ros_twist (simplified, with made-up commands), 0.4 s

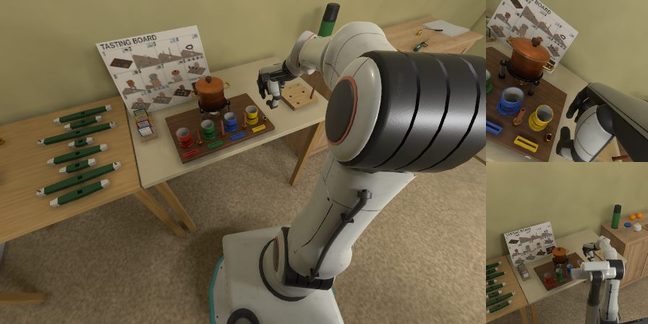R 640 -61 116, 4 3 -100, 97 22 5, 11, tips 24 44 155, 25 89 157, 9 62 105, -14 57 94, -31 55 84. Base. Camera 12 144 614, 57 -10 -82, -17 -99 0

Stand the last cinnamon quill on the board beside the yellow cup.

twist: {linear: {x: 0.092, y: -0.219, z: -0.005}, angular: {x: 0.00, y: 0.00, z: -0.16}}
gripper: {position: 0.011}
thumb: {thumb_x: 0.000, thumb_y: 0.000, thumb_z: 0.000}
index: {index_x: 0.000, index_y: 0.000, index_z: 0.000}
middle: {middle_x: 0.000, middle_y: 0.000, middle_z: 0.000}
ring: {ring_x: 0.000, ring_y: 0.000, ring_z: 0.000}
little: {little_x: 0.000, little_y: 0.000, little_z: 0.000}
cmd_vel: {linear: {x: 0.000, y: 0.000}, angular: {z: 0.000}}
